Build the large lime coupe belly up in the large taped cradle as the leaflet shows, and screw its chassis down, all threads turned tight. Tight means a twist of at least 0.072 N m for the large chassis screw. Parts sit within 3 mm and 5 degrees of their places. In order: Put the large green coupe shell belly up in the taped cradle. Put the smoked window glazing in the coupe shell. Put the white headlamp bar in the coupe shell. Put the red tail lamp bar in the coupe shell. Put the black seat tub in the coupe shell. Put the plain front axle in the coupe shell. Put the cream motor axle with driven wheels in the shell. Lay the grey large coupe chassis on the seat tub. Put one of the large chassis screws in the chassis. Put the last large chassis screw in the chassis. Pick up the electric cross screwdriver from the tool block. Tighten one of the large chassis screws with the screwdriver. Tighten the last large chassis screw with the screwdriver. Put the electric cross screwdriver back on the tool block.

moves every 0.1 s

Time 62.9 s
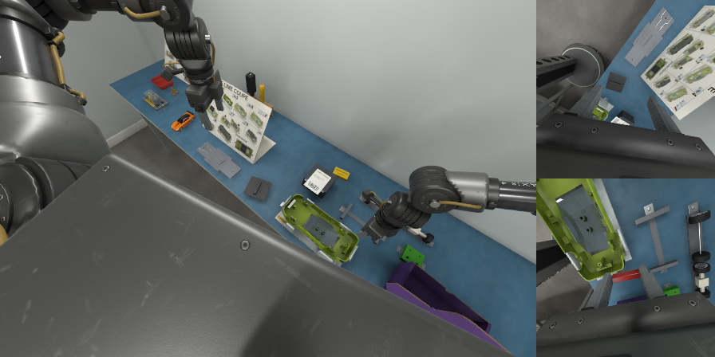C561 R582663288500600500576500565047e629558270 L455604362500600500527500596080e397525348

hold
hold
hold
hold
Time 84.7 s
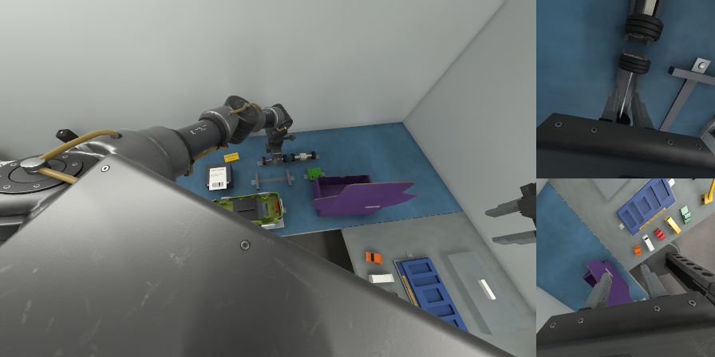C561 R624604275500600501469500405052e646518221 L506696387500600501512500401022e475591346

L500500500500500500478
hold
hold
hold
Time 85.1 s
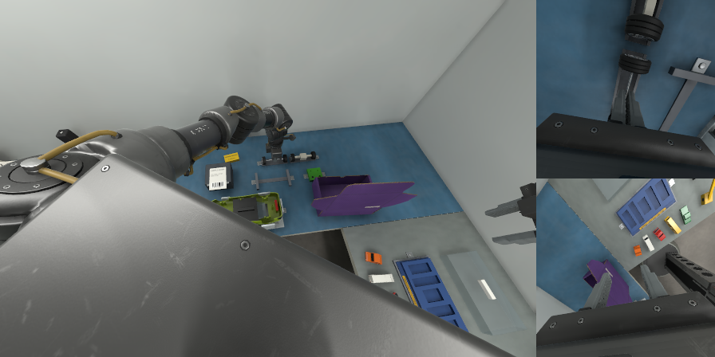C561 R624604275500600501469500405052e645518221 L506696387500600501512501401003e475591346

hold
hold
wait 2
L500490500
L500479498500499500500
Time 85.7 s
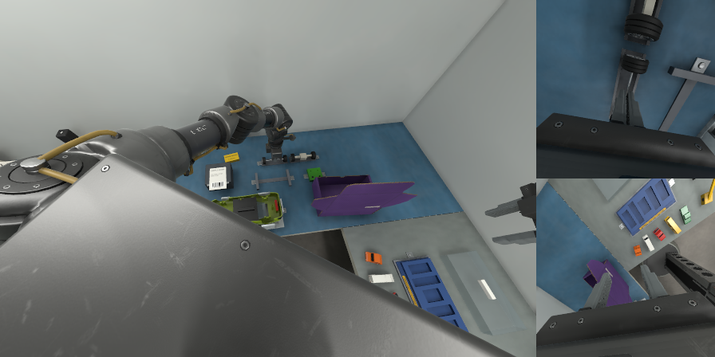C561 R624604275500600501469500405052e645518221 L506695386500600500512500401002e474590347

L501467491500496500500
L503462480500494500500
L505462467499491500500
L507467457499489500500
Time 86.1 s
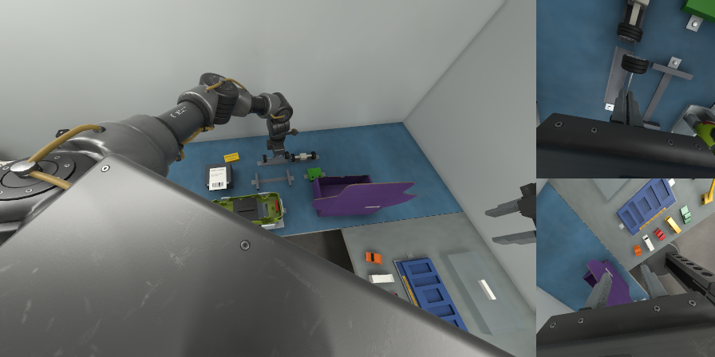C561 R624604275500600500469500405052e646518220 L507681379500600501520501402002e461579355

L508472450499487500500e483487508
L508475448499486500500
L508478447499486500500
L508481448499486500500e504495501
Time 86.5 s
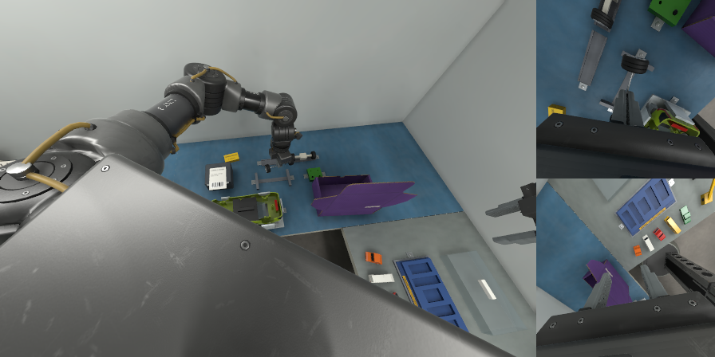C561 R624604275500600500469500405052e645518221 L510671360501600501538501407002e455575358

L508483449499488500500e511489501
L507484453499490501500e518483501
L506487461499492501500e517486500
L505491471499495501500e516489499
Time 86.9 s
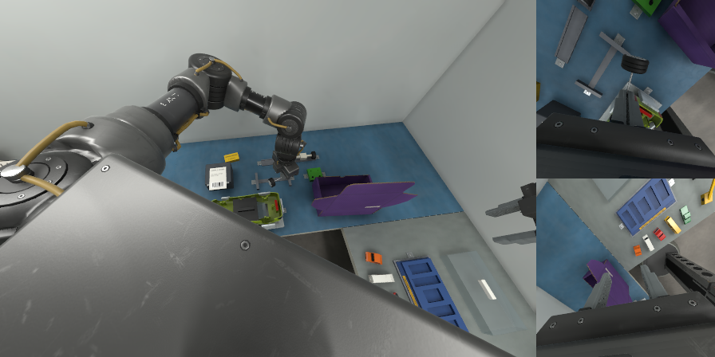C561 R624603275500600501469500405052e646518221 L513664341501600501551501414002e461570358

L502496485e510494499
L501498495499499500500e504496500
hold
L499500500
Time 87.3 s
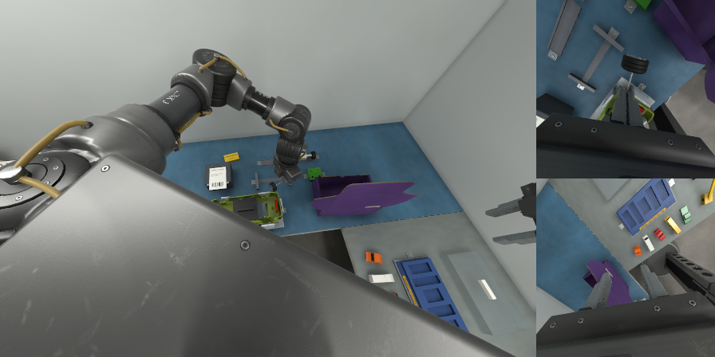C561 R624603275500600500469500405052e645518220 L514663337500600500553500415002e463568358

hold
hold
hold
B500500506
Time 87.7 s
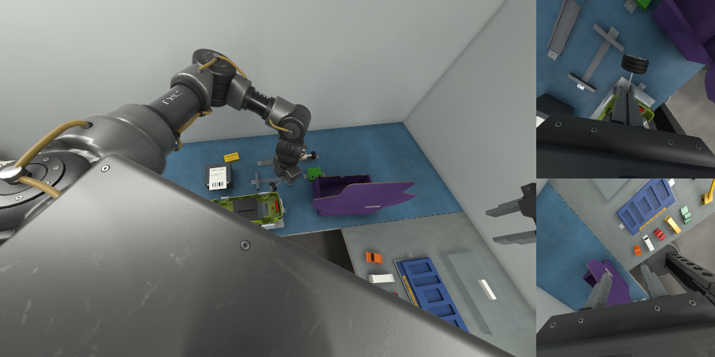C561 R624603275500600501469500405052e645518221 L514663337500600500553500415002e463568358

B500500517
B500500531
R498499502 L498500501 B500500543
B500500554
